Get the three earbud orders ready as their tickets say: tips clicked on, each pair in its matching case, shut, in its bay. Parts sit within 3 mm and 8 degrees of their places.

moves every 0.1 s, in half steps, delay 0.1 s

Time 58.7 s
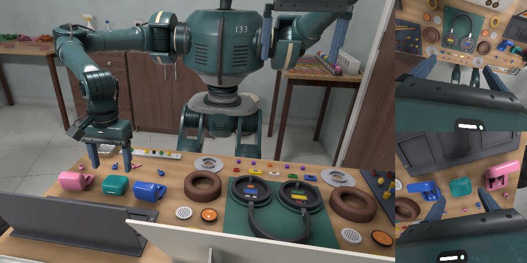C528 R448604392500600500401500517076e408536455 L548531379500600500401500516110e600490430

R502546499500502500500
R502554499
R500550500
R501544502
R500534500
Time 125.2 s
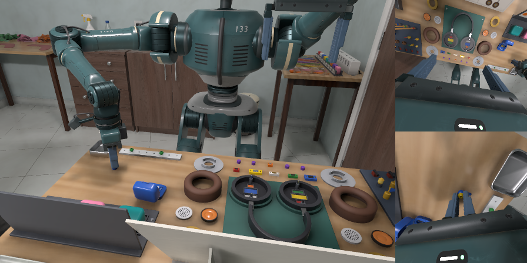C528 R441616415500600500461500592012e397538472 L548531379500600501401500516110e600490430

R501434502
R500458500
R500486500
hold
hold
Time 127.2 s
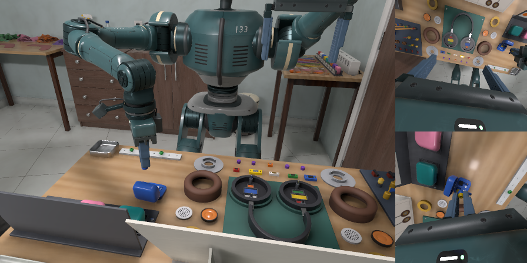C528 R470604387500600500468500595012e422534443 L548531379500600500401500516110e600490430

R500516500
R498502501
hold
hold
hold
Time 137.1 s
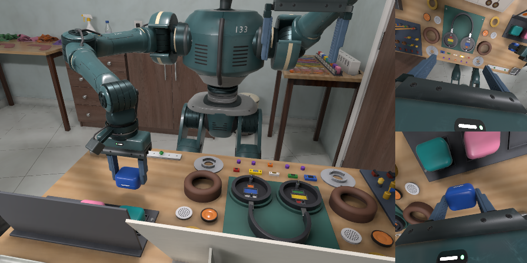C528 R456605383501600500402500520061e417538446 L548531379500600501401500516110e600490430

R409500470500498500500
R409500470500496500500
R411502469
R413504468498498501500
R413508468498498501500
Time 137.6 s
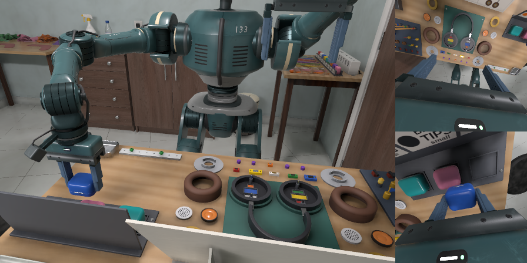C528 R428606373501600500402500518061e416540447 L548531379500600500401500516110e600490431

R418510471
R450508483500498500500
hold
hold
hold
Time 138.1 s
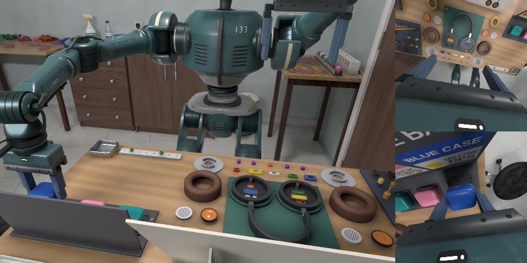C528 R417607369500600500401500516061e420542444 L548531379500600500401500516110e600490431

R500530500
R500556500
R500552500
R500530500498500501500
R500514500
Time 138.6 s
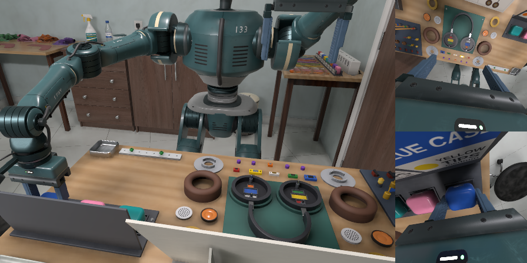C528 R417617369500600500401500516061e421547443 L548531379500600501401500516110e600490430

hold
hold
R500504500502500499510
R500504500502500499509
hold
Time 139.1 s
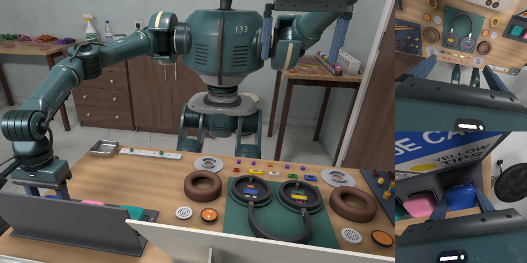C528 R417617369500600500401500516070e422547443 L548531379500600501401500516110e600490430

hold
hold
hold
R498472501
R503442505500500500540
R526434521e465454524
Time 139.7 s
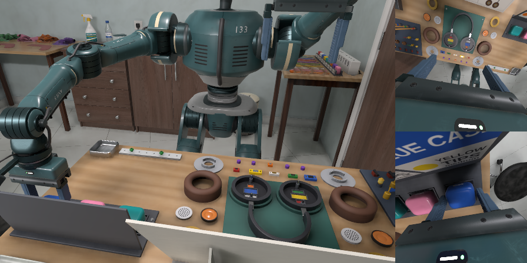C528 R418609370500600500401500516079e420544444 L548531379500600501401500516110e600490430

R549442539
R558446550500500500500
R562446552
R564444551
R563444549
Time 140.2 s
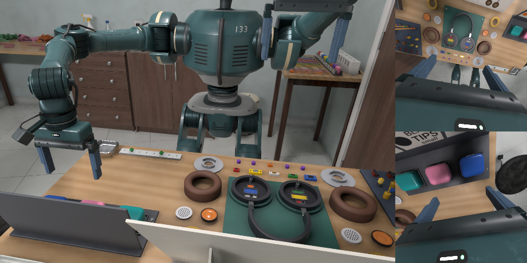C528 R434594384500600499401500516110e409534454 L548531379500600501401500516110e600490430

R561446550
R561446550
R563444549500500500500
R556448547
R535470530e502478503
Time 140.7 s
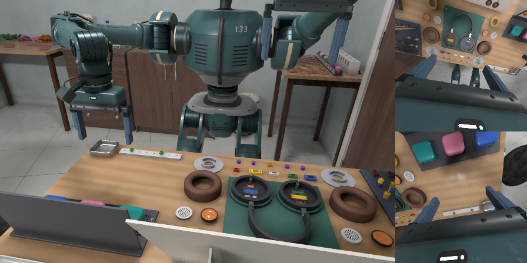C528 R450580397500600499401500516110e407527458 L548531379500600501401500516110e600490430

hold
R502500499
hold
hold
hold
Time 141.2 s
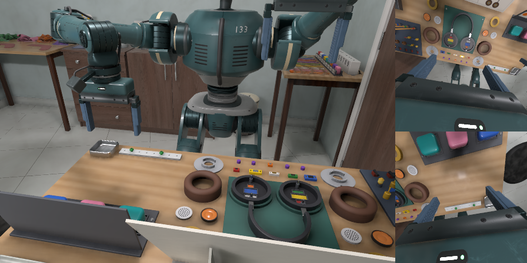C528 R451580397500600499401500517110e407525458 L548531379500600501401500516110e600490430

hold
hold
hold
hold
hold
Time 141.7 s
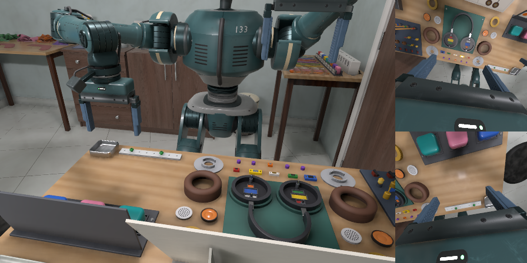C528 R451580397500600500401500516110e407525458 L548531379500600500401500516110e600490430

done
